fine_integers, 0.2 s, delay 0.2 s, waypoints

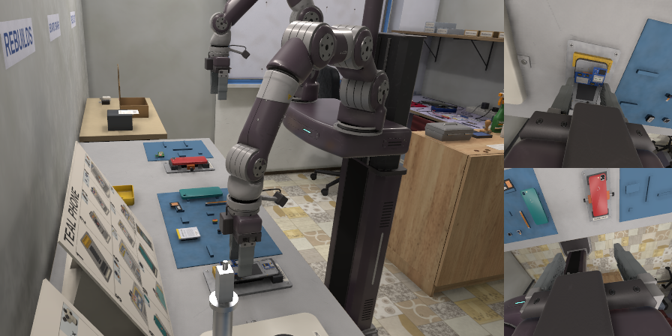R 345 -227 283, 0 0 -100, 0 -100 0, 94. L 452 408 46, 0 0 -100, 0 -100 0, 51. Base. Camera 690 1092 534, -32 -88 -35, -94 32 6
34516,-22714,28345,31412,3,-30,9400,45178,40757,4616,-31370,-11,-76,5117,0,0,0

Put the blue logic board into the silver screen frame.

34520,-22784,28328,31419,2,-14,9400,45353,40729,3619,-31350,-13,-78,4739,86,-81,-6
